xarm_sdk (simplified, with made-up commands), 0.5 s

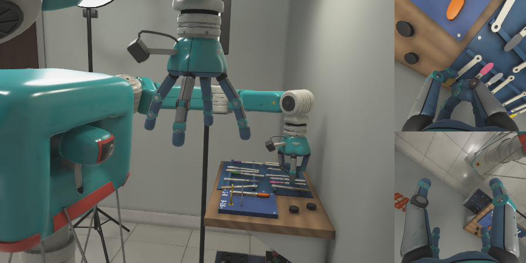R 405 -141 257, 0 0 -100, 0 100 0, 126, tips 0 -73 123, 72 0 123, 0 72 123, -72 0 123. L 548 324 37, 3 0 -100, -100 -3 -3, 0, tips 0 -12 105, 15 0 123, 0 16 78, -15 0 123. Base. Camera 546 -604 355, -28 94 -21, 96 29 3
right.set_servo_cartesian([404.7, -140.9, 257.2, 180.0, -0.2, 180.0])
right.set_gripper_position(850)
right.move_thumb(0.0, -72.6, 123.2)
right.move_index(72.4, 0.0, 123.3)
right.move_middle(0.0, 72.4, 123.3)
right.move_ring(-72.4, 0.0, 123.3)
left.set_servo_cartesian([548.3, 324.5, 37.3, -178.3, 0.1, -88.6])
left.set_gripper_position(0)
left.move_thumb(0.0, -12.1, 105.0)
left.move_index(15.0, 0.0, 123.2)
left.move_middle(0.0, 15.7, 78.3)
left.move_ring(-15.0, 0.0, 123.2)
base.move(0.0, 0.0, 0.0)

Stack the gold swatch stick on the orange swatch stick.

right.set_servo_cartesian([404.6, -140.8, 257.3, 180.0, -0.2, 180.0])
left.set_servo_cartesian([548.5, 323.3, 18.4, -178.1, 0.1, -88.7])
left.move_thumb(0.0, -14.1, 104.2)
left.move_index(15.3, 0.0, 123.2)
left.move_middle(0.0, 17.2, 79.0)
left.move_ring(-15.4, 0.0, 123.2)
